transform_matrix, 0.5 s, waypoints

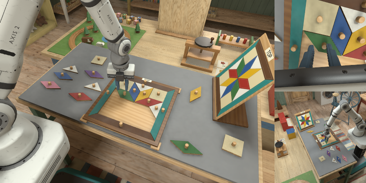R 466 -191 68, 1 0 -100, 22 -98 0, 27. Camera -98 -437 680, 66 21 -72, 30 -95 1
matrix: 0.975 0.221 0.007 0.466 0.221 -0.975 0.002 -0.191 0.007 0.000 -1.000 0.068; gripper: 0.027

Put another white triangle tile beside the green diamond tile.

matrix: 0.883 0.469 0.001 0.517 0.469 -0.883 0.005 -0.005 0.003 -0.004 -1.000 0.078
